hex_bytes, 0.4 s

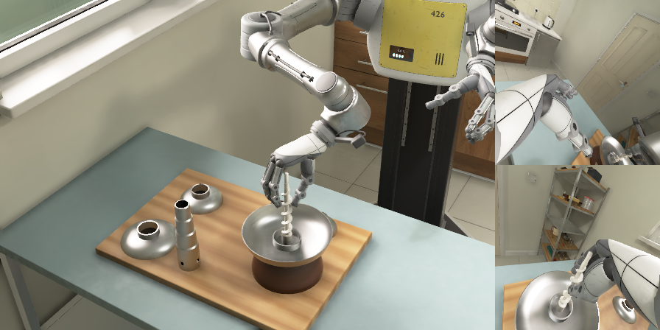R 44 866 1087, -20 93 -30, -94 -26 -20, 24, tips 15 29 134, 25 69 135, 6 69 135, -11 63 131. L 401 738 1194, -82 39 -42, -49 -8 87, 104, tips 9 10 133, 25 -112 135, 7 -113 135, -11 -113 131. Base. Camera 1086, -2 58 82, 100 4 0

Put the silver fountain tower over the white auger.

7EF7FC7F2800800800B698038158017FF7F880B8008168007FF84C7FF800800800800800800000800800800800800800800800800800800800800800800
